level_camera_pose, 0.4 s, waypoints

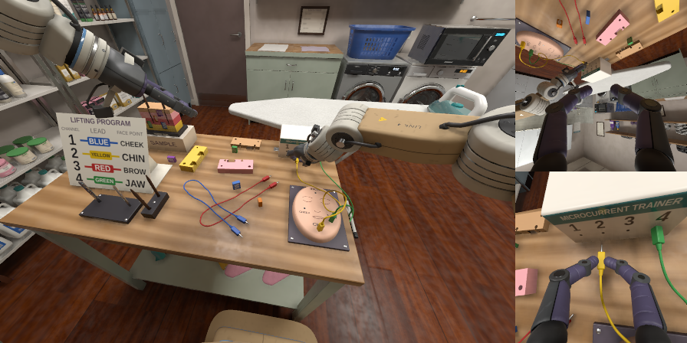R 148 413 501, -7 74 66, 96 24 -17, 6, tips 0 -11 146, 0 11 146. L -158 167 380, 55 70 46, -63 0 77, 27, tips 0 22 146, 0 -21 147. Base. Camera 459, 0 69 73, 100 0 0
R537603375493574566596524483006t500500500i500500500 L461542345555570546437500577027t500500500i500500500 B500500500

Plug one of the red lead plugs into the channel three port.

R538603375493574566596524483000t500513494i500481491 Li500501500
